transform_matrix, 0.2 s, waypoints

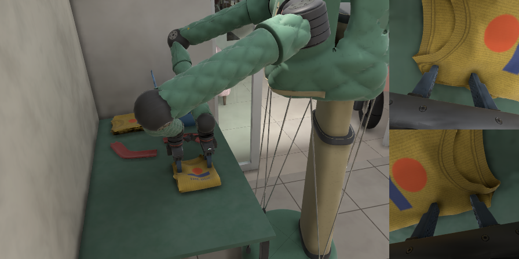R 432 70 23, 0 0 -100, 29 -96 0, 56. L 566 112 24, 0 0 -100, -29 96 0, 56. Base. Camera 303 1301 923, 12 -86 -50, -99 -10 -7
right matrix: 0.958 0.287 -0.001 0.432 0.287 -0.958 0.004 0.070 0.000 -0.004 -1.000 0.023; gripper: 0.056
left matrix: -0.958 -0.288 0.002 0.566 -0.288 0.958 0.003 0.112 -0.003 0.002 -1.000 0.024; gripper: 0.056
base: 0.000 0.000 0.000

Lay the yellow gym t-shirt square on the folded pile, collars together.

right matrix: 0.958 0.287 -0.008 0.432 0.287 -0.958 0.012 0.070 -0.005 -0.014 -1.000 0.019
left matrix: -0.958 -0.288 -0.005 0.566 -0.288 0.958 0.010 0.112 0.002 0.011 -1.000 0.020
